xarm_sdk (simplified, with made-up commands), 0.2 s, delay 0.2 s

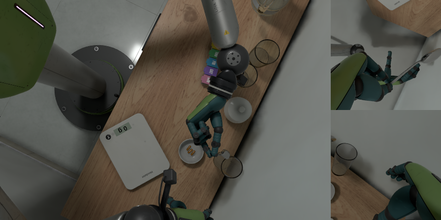R 605 -227 233, 0 0 -100, 100 0 0, 96, tips 15 -12 123, 21 106 124, 4 106 125, -13 107 122, -28 104 102. L 599 -68 303, 52 -84 14, 69 51 51, 0, tips 15 -41 124, 17 -52 125, 7 -45 63, -10 -43 56, -22 -42 51. Camera 470 -39 976, -2 4 -100, 93 36 0
right.set_servo_cartesian([604.6, -227.1, 233.3, -180.0, 0.0, 90.0])
right.set_gripper_position(850)
right.move_thumb(14.9, -12.0, 123.1)
right.move_index(21.1, 105.6, 124.2)
right.move_middle(3.9, 106.3, 125.3)
right.move_ring(-12.6, 106.7, 121.6)
right.move_little(-28.2, 104.3, 102.2)
left.set_servo_cartesian([598.7, -68.3, 302.5, 74.4, 58.1, 18.3])
left.set_gripper_position(0)
left.move_thumb(15.0, -41.2, 123.7)
left.move_index(16.6, -52.3, 125.2)
left.move_middle(6.7, -45.2, 63.1)
left.move_ring(-10.0, -43.1, 55.8)
left.move_little(-21.9, -41.7, 51.2)

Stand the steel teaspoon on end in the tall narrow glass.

right.set_servo_cartesian([604.6, -227.0, 233.2, -180.0, 0.0, 90.1])
left.set_servo_cartesian([634.3, -73.8, 312.0, 71.8, 71.1, 27.2])
left.move_thumb(20.0, -69.3, 109.7)
left.move_index(22.4, -23.8, 109.4)
left.move_middle(6.7, -45.1, 62.9)
left.move_ring(-10.1, -43.4, 55.6)
left.move_little(-21.3, -41.1, 51.2)
